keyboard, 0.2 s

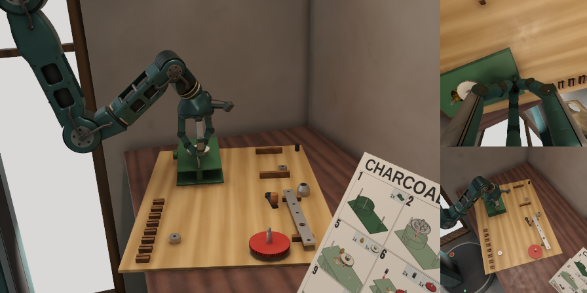R -83 451 1139, -1 100 -4, -73 -3 -68, 8, tips 0 -11 151, 13 7 152, -10 6 152. Base. Camera 562, -2 37 93, 100 5 0

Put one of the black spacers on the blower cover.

> x8 index -1 -1 -1
